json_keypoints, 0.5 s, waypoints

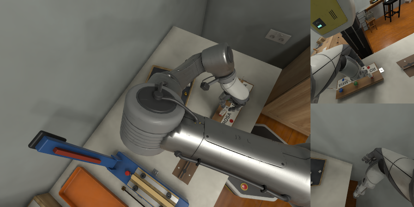R 624 -41 461, 0 0 -100, 100 0 0, 104, tips 9 -10 133, 25 112 135, 7 113 135, -11 113 131. L 360 152 139, -5 14 -99, 95 33 0, 3, tips 16 -37 134, 17 -65 136, 7 -48 70, -11 -45 62. Camera 331 442 778, 34 -12 -93, -63 -77 -13
{"right": {"points": [623.8, -40.6, 581.0, 561.7, -40.8, 461.1, 685.4, -40.8, 460.9], "thumb": [8.8, -10.0, 133.1], "index": [24.9, 112.3, 134.9], "middle": [6.5, 112.7, 135.3], "ring": [-11.4, 113.1, 131.3]}, "left": {"points": [365.0, 135.2, 258.2, 370.6, 155.5, 139.5, 348.5, 147.9, 139.4], "thumb": [16.3, -36.7, 134.2], "index": [17.1, -64.5, 135.6], "middle": [7.3, -48.0, 69.9], "ring": [-10.6, -45.2, 61.7]}}

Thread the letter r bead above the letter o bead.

{"right": {"points": [623.6, -40.6, 581.0, 561.6, -40.7, 461.1, 685.3, -40.7, 461.0], "index": [24.9, 112.2, 134.9]}, "left": {"points": [365.0, 135.0, 240.8, 371.0, 155.4, 122.1, 348.0, 147.5, 122.0], "thumb": [16.3, -35.6, 134.2], "index": [17.2, -65.6, 135.6], "middle": [7.3, -48.0, 69.8], "ring": [-10.6, -45.2, 61.6]}}
